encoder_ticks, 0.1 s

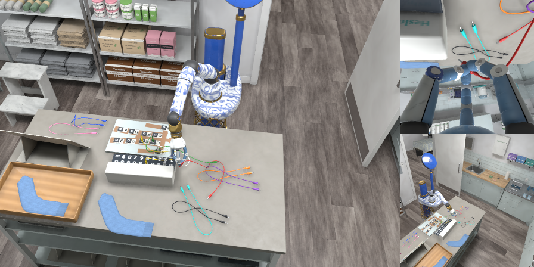R joints 27 41 18 76 13 37 -93, 723 -110 166, 54 18 -82, 27 89 37, 0, tips 0 -4 141, 10 1 144, -9 3 144. Torso joints 531. Base. Camera 1872 105 1796, -64 -6 -76, -11 99 1
2358,2510,2250,2908,2196,2469,991,0,0,-4,141,10,1,144,-9,3,144,531,0,0,2048

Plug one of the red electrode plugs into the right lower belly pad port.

2466,2510,2292,2943,2310,2469,996,15,0,9,132,-17,-10,123,16,-10,124,531,0,0,2048
